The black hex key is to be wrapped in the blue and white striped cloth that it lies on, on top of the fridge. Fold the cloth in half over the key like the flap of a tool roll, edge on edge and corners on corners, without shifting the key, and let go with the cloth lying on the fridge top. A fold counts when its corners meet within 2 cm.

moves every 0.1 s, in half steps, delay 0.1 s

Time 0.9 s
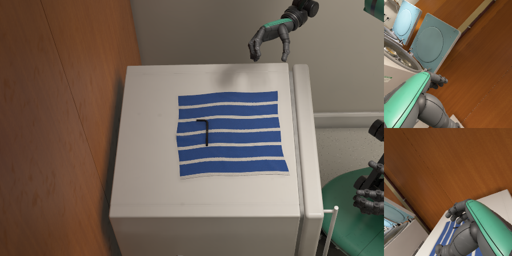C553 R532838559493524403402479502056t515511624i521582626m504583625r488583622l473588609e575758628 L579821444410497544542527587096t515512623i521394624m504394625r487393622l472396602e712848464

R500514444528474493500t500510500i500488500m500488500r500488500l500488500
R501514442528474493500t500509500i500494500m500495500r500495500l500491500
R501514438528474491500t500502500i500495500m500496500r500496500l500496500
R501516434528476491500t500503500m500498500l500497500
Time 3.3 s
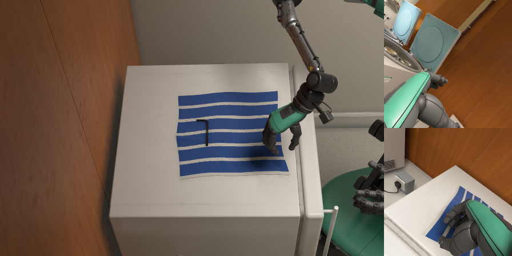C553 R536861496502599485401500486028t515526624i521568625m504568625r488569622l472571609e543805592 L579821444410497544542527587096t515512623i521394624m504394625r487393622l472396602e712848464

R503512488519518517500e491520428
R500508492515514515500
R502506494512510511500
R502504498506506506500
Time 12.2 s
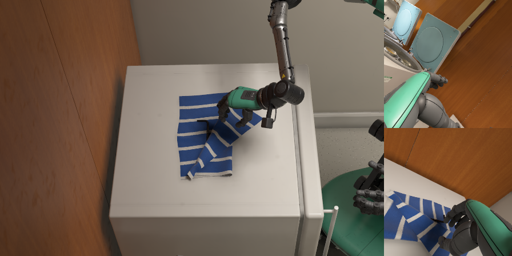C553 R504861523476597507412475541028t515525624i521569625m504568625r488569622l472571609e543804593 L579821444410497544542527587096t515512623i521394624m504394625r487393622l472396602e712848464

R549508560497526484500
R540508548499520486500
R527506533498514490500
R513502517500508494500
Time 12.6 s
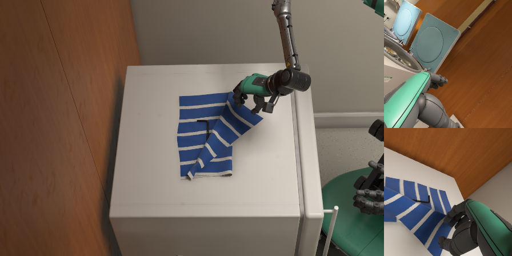C553 R515862535488599507419486557028t515525624i521569625m504568625r488569622l472571609e545801600 L579821444410497544542527587096t515512623i521394624m504394625r487393622l472396602e712848464

R504500504
hold
hold
R500518498496500496500
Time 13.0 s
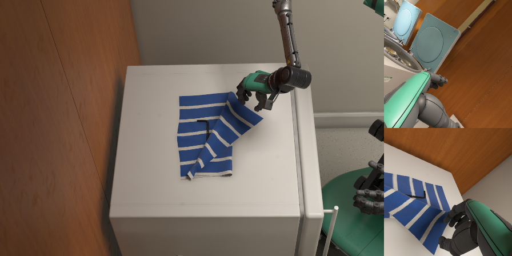C553 R516863537490599508421488560028t515525624i521569625m504568625r488569622l472571609e546800601 L579821444410497544542527587096t515512623i521394624m504394625r487393622l472396602e712848464

R498538496490500490500
R498548494489500485500
R498546494491500488500e500500500
R500538496494500492500
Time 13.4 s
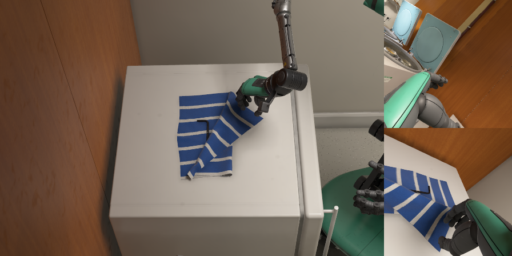C553 R516869536497600503420496560028t515525624i521569625m504568625r488569622l472571609e546801602 L579821444410497544542527587096t515512623i521394624m504394625r487393622l472396602e712848464

R500528500
R502524502
R500518500
hold
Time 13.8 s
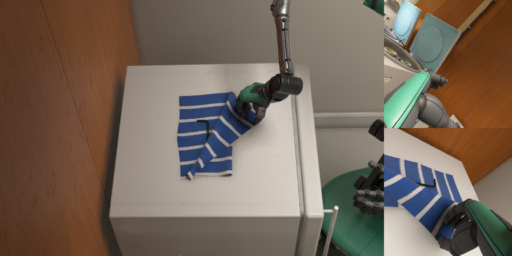C553 R516876536500600500420500560028t515525624i521569625m504568625r488569622l472571609e546802601 L579821444410497544542527587096t515512623i521394624m504394625r487393622l472396602e712848464

hold
hold
R500506500t500503500i500498500m500498500r500498500l501498500
R498504502t500505499i500499500m500499500r500495500l500495500
R496504504t501513497i500495499m500498499r500495500
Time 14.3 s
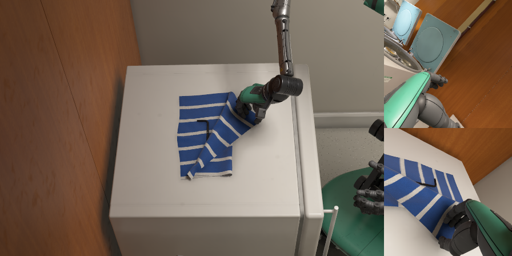C553 R516876536500600500420500560026t515526624i521567625m504567625r488568622l472570609e546802601 L579821444410497544542527587096t515512623i521394624m504394625r487393622l472396602e712848464

R496504504t502519495i500491498m500496499r500496500l500496500
R496504504t502516495
R496502504t501510497i500494499m500497500r500498500l500498500
R496502504t500505499i500496499m500497500r500497500l500497500
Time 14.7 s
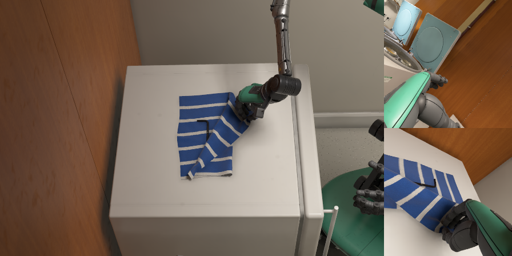C553 R515877537500600500420500560001t517544619i521559623m504563623r488563622l472565609e546802601 L579821444410497544542527587096t515512623i521394624m504394625r487393622l472396602e712848464

R496502504
R496502504t500504499i500496499m500497500r500497500l500497500
R496500504r500497500
R496500504t500505498i500496499m500498500l500498500
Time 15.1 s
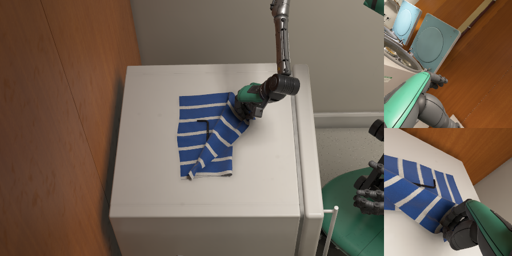C553 R514877537500600500420500560000t517546620i521557623m504559623r488560622l472561609e546802602 L579821444410497544542527587096t515512623i521394624m504394625r487393622l472396602e712848464

R496502504i499495499m500498500r500498500l500498500
R496502504t500506498
Rr500499500l500498500
R500502502t501507498i500494499m500499500r500498500
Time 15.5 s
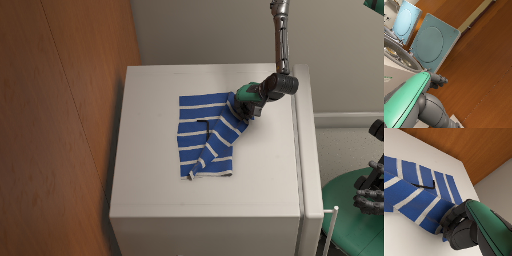C553 R514877538500600500420500560000t516546620i520557623m504557623r488557622l472559609e546801602 L579821444410497544542527587096t515512623i521394624m504394625r487393622l472396602e712848464

Rm500498500l500498500
Rt501507497r500498500
R500500500t501508497i500493498m500497500r500498500l500498500
R494488502
R486472505500498500500t501508497
R474454511504490508500t501509497i499492497m500497499r500498500l501498500
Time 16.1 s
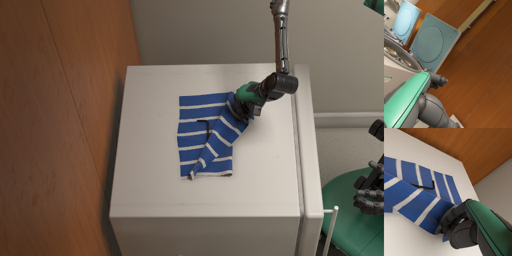C553 R513876538500600500420500560000t516547621i521556624m504555624r488554622l472556609e546801603 L579821444410497544542527587096t515512623i521394624m504394625r487393622l472396602e712848464

R467448515509484512500
R476464509508488510500
R490486504t502510496i500492497
Rr500499500l500499500
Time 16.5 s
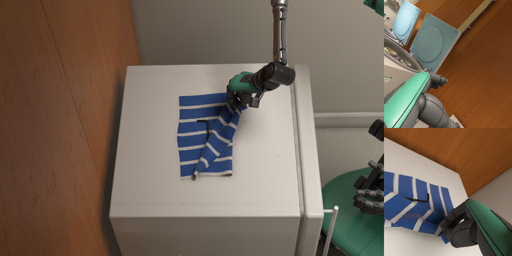C553 R508867541494600504416493554000t515548621i520555624m504554624r488552622l473554609e547797605 L579821445410497544542527587096t515512623i521394624m504394625r487393622l472396602e712848464

Rm501497499
Ri499491497
R494494502502496504500
R470476511506486510500
R447460522509478518500
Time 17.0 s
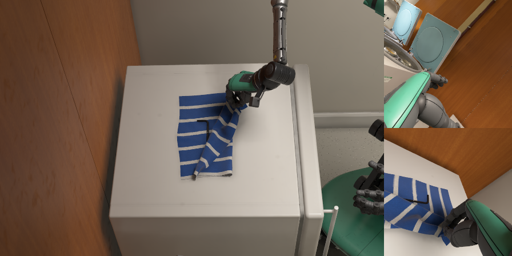C553 R507867541493600505416492553000t515548621i521556625m504554624r488551622l473553609e547797606 L579821444410497544542527587096t515512623i521394624m504394625r487393622l472396602e712848464

R433462529511474523500
R431476529511472524500
R433492529511472526500
R437504527509472526500
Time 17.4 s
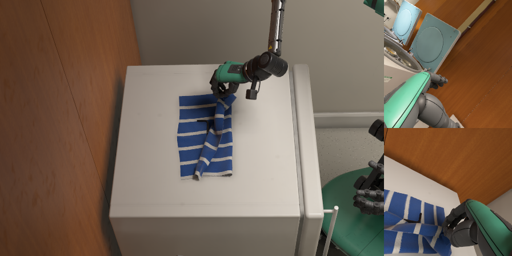C553 R494860546478597509410476536000t515548621i521556625m504554624r488551622l473553609e550792610 L579821444410497544542527587096t515512623i521394624m504394625r487393622l472396602e712848464

R441522527507472528500
R447538526503472526500
R455554522503474524500
R465556517501480518500m500497499
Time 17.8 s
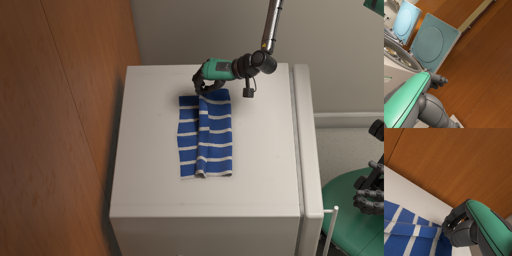C553 R481863551458591508411458516000t515548621i521556625m505554624r488551622l473553609e552791614 L579821444410497544542527587096t515512623i521394624m504394625r487393622l472396602e712848464

R480544509500488510500
R490526506
Rt502510496r500499500l500499500
hold
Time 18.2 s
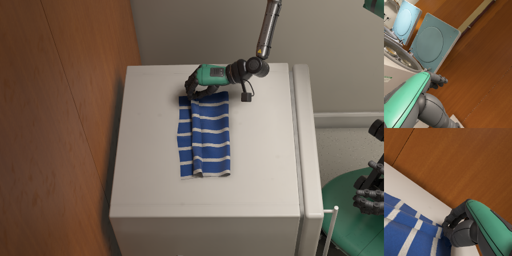C553 R475872554450587504414450507000t515548621i521556625m504553624r488551622l473553609e552794613 L579821444410497544542527587096t515512623i521394624m504394625r487393622l472396602e712848464

hold
Ri499490496m500497498
R498500500
R490500500
R484498499t502509496m500497499
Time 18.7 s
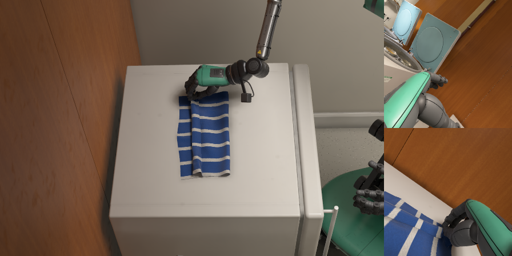C553 R475872554450587504414450507000t515548621i521556625m504554624r488550622l473552609e552794613 L579821444410497544542527587096t515512623i521394624m504394625r487393622l472396602e712848464

Rt501501499i500496498m500501500r500505500l499505500
R496496500t500488502i500504500m500508501r500508500l499511500
R500496500t500481503i500508500m500511501r500512500l500510500
R500492500i500508501r500511500l500507500
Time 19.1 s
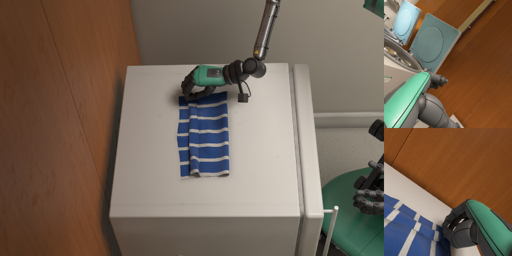C553 R473872554450587504414450507000t515542622i521558625m504558625r488556622l472560609e551794612 L579821444410497544542527587096t515512623i521394624m504394625r487393622l472396602e712848464

R500488500r500507500l501506500
R500480500l500504500
R500472496
R504468490
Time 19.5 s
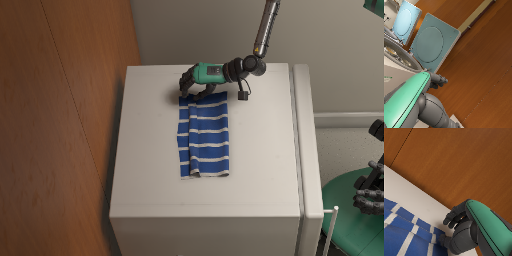C553 R473869554450587504414450508020t515529624i521564626m504564625r488565622l472567609e552793613 L579821444410497544542527587096t515512623i521394624m504394625r487393622l472396602e712848464

R513468483
R517474477
R513484483
hold
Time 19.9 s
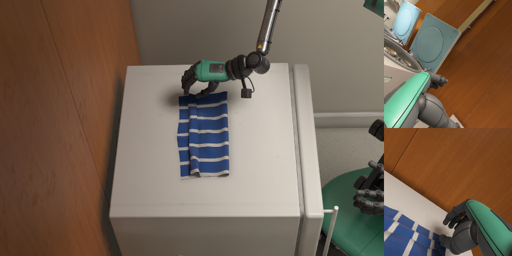C553 R475863550450587504414450508020t515529624i521564626m504564625r488565622l472567609e552791614 L579821444410497544542527587096t515512623i521394624m504394625r487393622l472396602e712848464

R500500500
hold
hold
R506500496500498492500t500501500i500498500m500499500r500499500l500498500
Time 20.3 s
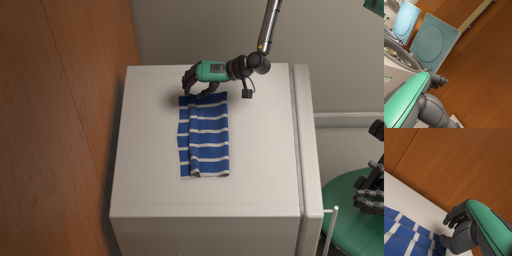C553 R475863550450587504414450508020t515529624i521564626m504564625r488565622l472567609e552791614 L579821444410497544542527587096t515512623i521394624m504394625r487393622l472396602e712848464

R512502493501494482500t500505500i500495500m500495500r500495500l500495500
R514504491499492472500r500495500l500495500
R514510491499492466500t500501500i500498500m500499500r500496500
R512514491499492466500t500506498i500496498m500499499
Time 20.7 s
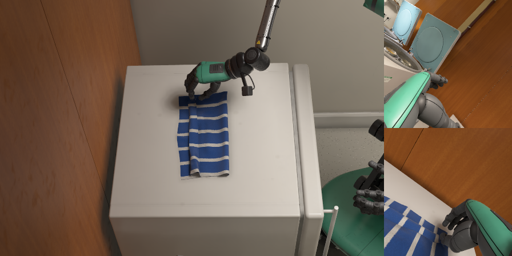C553 R478864548463593502407463504012t515533624i521560626m504560625r488561622l472562609e552790614 L579821444410497544542527587096t515512623i521394624m504394625r487393622l472396602e712848464

R512520491499490468500t500501500i500499500m500499500
R512528493499492474500t500503500i500498500
R510534492499494482500t501508498i500495499m500497500
R506534496498498490500t502515495i500492497m500495498
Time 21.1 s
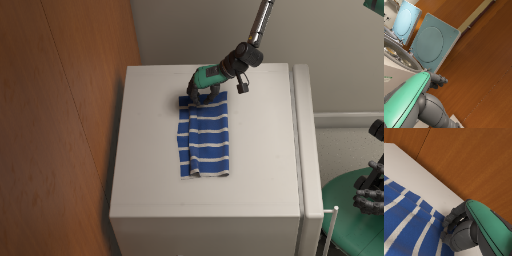C553 R481870546483599500401483499007t515536624i521558625m504559625r488560622l472562609e552789614 L579821444410497544542527587096t515512623i521394624m504394625r487393622l472396602e712848464

R502528500t500497501i500502500m500500501
R502524500m500502501
R502520500i500504501
R500512500
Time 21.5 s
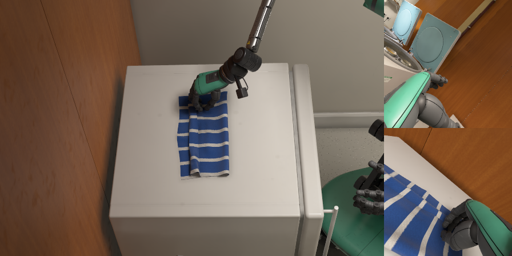C553 R482876546486599500401486499006t515536624i521558625m504559626r488560622l472562609e551792613 L579821444410497544542527587096t515512623i521394624m504394625r487393622l472396602e712848464

hold
hold
hold
R498502500500500496500t499495501i500503501m500503500r500502500l500502500
R494502500500500494500t499494501
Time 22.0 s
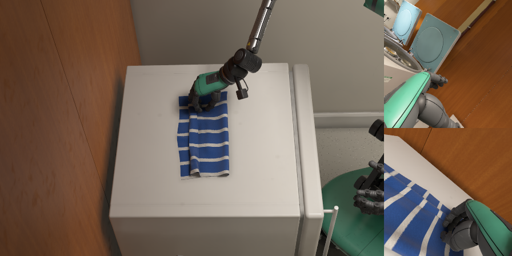C553 R482876546486599500401486499008t515536624i521559625m504559626r488560622l472562609e551792612 L579821444410497544542527587096t515512623i521394624m504394625r487393622l472396602e712848464

R492502500500500494500t499491501i500505500m500504500r500504500l500504500
R492502500t499493501i500501500m500501500r500502500l500502500
R492502500500500496500t500490500i500505500m500504500r500505500l500505500
R492504500t500493500i500502500m500502500r500502500l500502500
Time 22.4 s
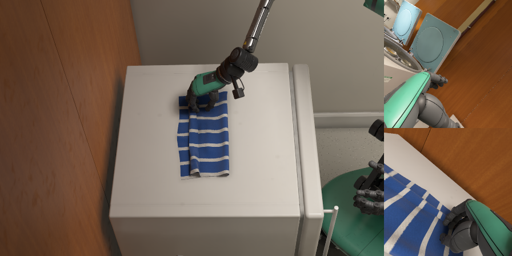C553 R481876546490599500401490499016t515531625i521563626m504563626r488563622l472565609e551792612 L579821444410497544542527587096t515512623i521394624m504394625r487393622l472396602e712848464

R492504502500500496500t500489500i500506500m500506500r500505500l500505500
R494502502t500493500i500502500m500502500r500502500l500502500
R494502502500502498500t500489500i500505500m500506500r500506500l500506500
R492502502500504498500t500492500m500503500r500503500l500503500
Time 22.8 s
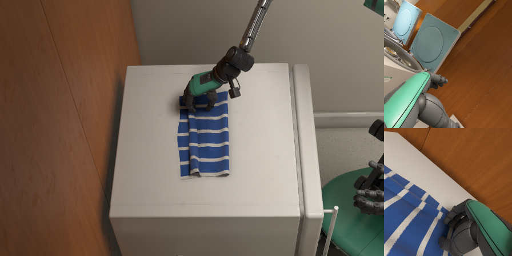C553 R479876546492600500400492499029t515523624i521568626m504568626r488568622l472570609e550793611 L579821444410497544542527587096t515512623i521394624m504394625r487393622l472396602e712848464

R492502502500508498500t500490500i500506500m500506500r500506500l500506500
R494502502500510498500t500493500i500504500m500503500r500503500l500503500
R494502502500510498500t500492500i500505500m500505500r500505500l500505500
R492502504502510498500r500504500l500504500
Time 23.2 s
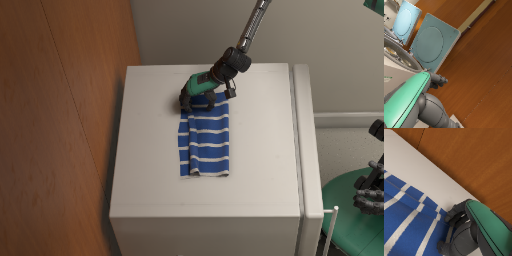C553 R478876546494600500400494503042t515515624i521573626m504573626r488573622l472575610e550794610 L579821444410497544542527587096t515512623i521394624m504394625r487393622l472396602e712848464

R492502504502510500500t500493500i500505500m500505500r500506500l500505500
R494502504500510500500r500504500
R494502504500510500500t500495500i500505500m500505500r500505500l501504500
R494502504500512500500l501503500
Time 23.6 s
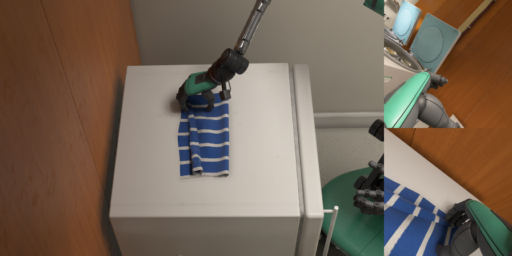C553 R476876547495600501401495510054t515509624i521578626m504578626r488579622l472581610e549795609 L579821444410497544542527587096t515512623i521394624m504394625r487393622l472396602e712848464

R494502504500512500500t501496500i500504500m500504500r500504500l500504500
R494502504500510498500i500503500m500503500r500503500l500503500e494498492
R494502504500510498500t501497500i500504500m500505500r500504500
R494502504500512500500i500504500r500504500l500503500
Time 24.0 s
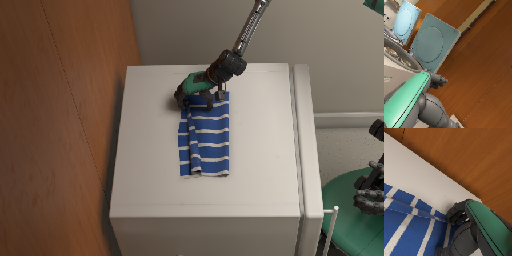C553 R475876548496600501402496518063t514505624i521583626m504583626r487583622l472586610e548796607 L579821444410497544542527587096t515512623i521394624m504394625r487393622l472396602e712848464

R494502506500512500500t501497501i500505500m500505500r500505500
R494500506500510500500l500504499
R494500506500510500500t501496501i500504500m500504500r500504500l500504498
R494502506500512500500t501496500i500504500m500504500r500504500l500505498
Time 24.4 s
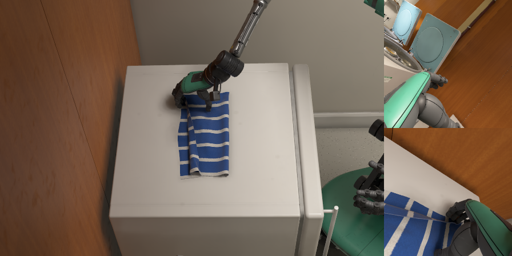C553 R474876549497600501403497525072t515501624i521588626m504588626r487589622l472589609e547796606 L579821444410497544542527587096t515512623i521394624m504394625r487393622l472396602e712848464

R494502506500512500500t501496500i500504500m500504500r500504500l500505498
R494500504500510500500t501496499i500505500m500505500r500505500l499507497
R494500506500510502500m500504500r500504500
R494500506500510502500t501496499i500505499m500505499r500505500l500505498
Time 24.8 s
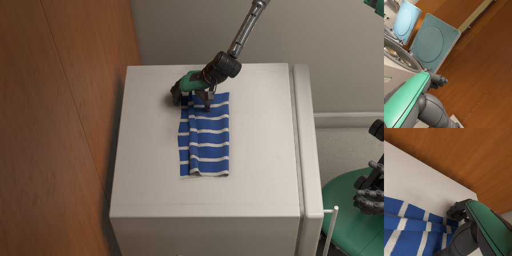C553 R473876550497600501406497533082t515496624i521593626m504593626r487594622l473594608e547797605 L579821444410497544542527587096t515512623i521394624m504394625r487393622l472396602e712848464

R494500508500510500500t501497500i500503500m500504500l500505498
R496500508502510500500
hold
R500496500500502500500t500501501
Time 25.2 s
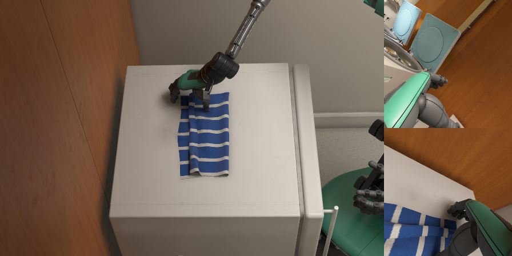C553 R472876552497600501408497539092t516491623i521598626m504599625r487599622l472598605e546798604 L579821444410497544542527587096t515512623i521394624m504394625r487393622l472396602e712848464

R500486500t500502501
R500474500t500503501
R500456500t499503500
R500446500
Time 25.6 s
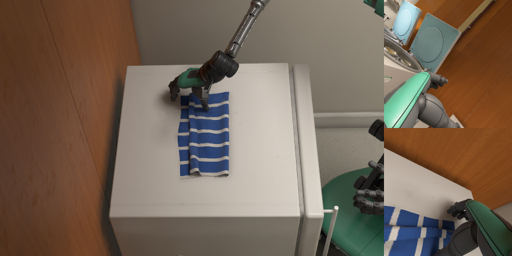C553 R472874552497600501409497540090t516493624i521598626m504599626r487599622l472599605e546797604 L579821444410497544542527587096t515512623i521394624m504394625r487393622l472396602e712848464

R500460502
R500484500
hold
hold
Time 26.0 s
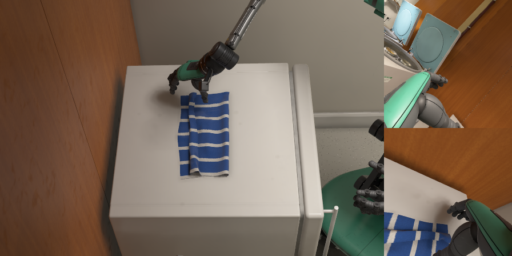C553 R472866552497600501409497540088t515495624i521598626m504599626r487599622l472599605e547794606 L579821444410497544542527587096t515512623i521394624m504394625r487393622l472396602e712848464

R505496488500496500500t500503500i500499500m500498500r500498500l500498501
R511492476500492502500t500509500i500493500m500492500r500492500l500493503
R520490465500488502500t500512500i500490500m500489500r500489500l500490504
R522490459500484502500t500512500i500490500m500489500r500489500l500490503
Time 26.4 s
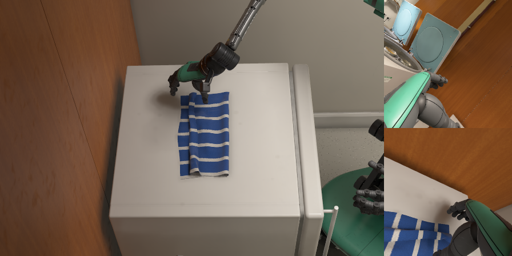C553 R472866549497600501408497538082t515499624i521595626m504596626r487596622l472596606e547795606 L579821444410497544542527587096t515512623i521394624m504394625r487393622l472396602e712848464

R522492457500482502500t500512500i500490500m500488500r500489500l500489501
R520496461500480502500t500511500i500490500m500488500r500488500l500488500
R520500461502480502500t500510500i500490500m500488500r500488500l500490500
R520500461502480502500t500509500i500489500m500487500r500488500l500489500
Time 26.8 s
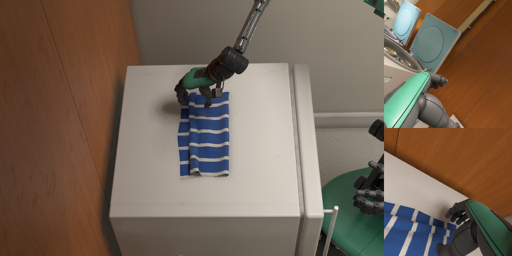C553 R477864541495600501404495526052t515514624i521582626m504580626r487581622l473581609e547795605 L579821444410497544542527587096t515512623i521394624m504394625r487393622l472396602e712848464

R522502459500480502500t500509500i500488500m500494500r500494500l500496500
R520504463500480502500t500508500i500493500m500494500r500494500l500496500
R520508463500482502500t500503500i500495500l500497500
R520514463500484502500i500497499m500498499
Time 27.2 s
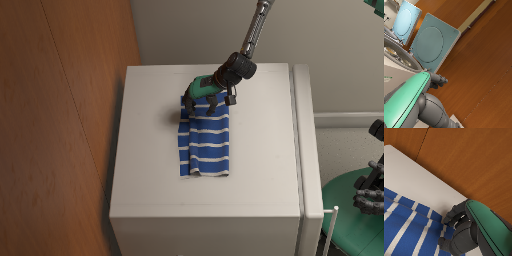C553 R481865533494600501401493512029t515525625i521568626m504569626r487570622l472572609e546796604 L579821444410497544542527587096t515512623i521394624m504394625r487393622l472396602e712848464

R518522463500486502500t500501500i500499500m500499500
R515526467500488502500
R513526477500490502500e495506488
R511524484
